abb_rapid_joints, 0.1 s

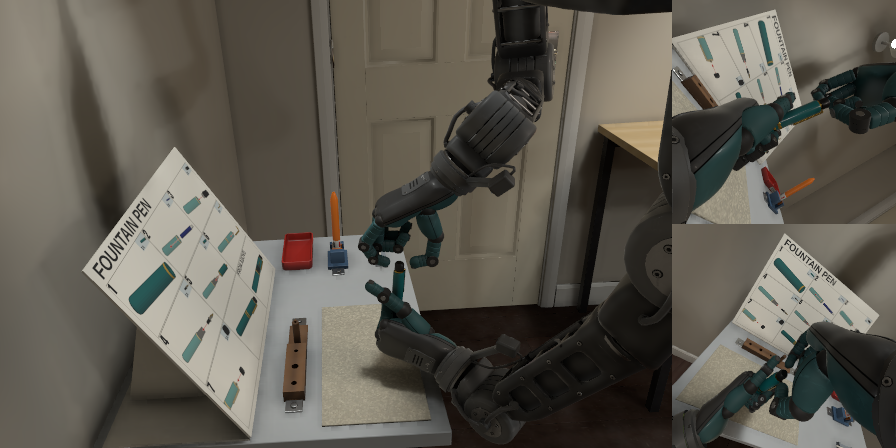R joints -17 21 -64 122 -46 -82 71, 225 -15 161, 7 -2 -100, 99 -10 8, 14, tips 17 27 106, 18 67 108, 7 43 74, -10 40 66. L joints -10 3 -44 43 -2 74 92, 230 -63 100, 10 -95 31, -98 -14 -11, 0, tips 65 -96 79, 23 -46 56, 5 -44 52, -12 -42 47. Torso joints 576. Base. Camera 309 643 559, 0 -90 -44, -100 3 -6
T_ROB_R: MoveAbsJ [-16.9,21.0,-64.4,121.8,-45.8,-82.4,71.3], vmax, fine, tool0;
T_ROB_R: g_MoveTo 13.6;
T_ROB_R: Set_thumb [17.4,26.6,106.3];
T_ROB_R: Set_index [17.6,67.1,108.0];
T_ROB_R: Set_middle [6.5,43.2,74.5];
T_ROB_R: Set_ring [-9.8,40.2,65.8];
T_ROB_L: MoveAbsJ [-10.2,2.7,-44.2,43.5,-2.4,73.7,91.7], vmax, fine, tool0;
T_ROB_L: g_MoveTo 0.0;
T_ROB_L: Set_thumb [64.8,-95.9,79.5];
T_ROB_L: Set_index [22.6,-45.6,56.1];
T_ROB_L: Set_middle [5.2,-44.3,51.7];
T_ROB_L: Set_ring [-12.2,-42.3,46.9];
Set_torso [575.5];
Set_base [0.0,0.0,0.0];

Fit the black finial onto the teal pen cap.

T_ROB_R: MoveAbsJ [-7.7,34.2,-68.4,127.5,-29.1,-67.0,52.9], vmax, fine, tool0;
T_ROB_R: g_MoveTo 13.3;
T_ROB_R: Set_thumb [17.6,26.6,106.7];
T_ROB_R: Set_index [18.2,67.4,108.0];
T_ROB_R: Set_middle [6.6,43.2,74.6];
T_ROB_R: Set_ring [-9.8,40.2,65.9];
T_ROB_L: MoveAbsJ [-10.3,2.8,-44.2,43.8,-2.4,73.5,91.7], vmax, fine, tool0;
T_ROB_L: Set_thumb [64.5,-95.2,79.8];
T_ROB_L: Set_index [22.7,-49.0,55.3];
T_ROB_L: Set_middle [5.1,-48.9,52.1];
T_ROB_L: Set_ring [-12.5,-45.2,45.9];
Set_base [0.0,0.1,0.0];
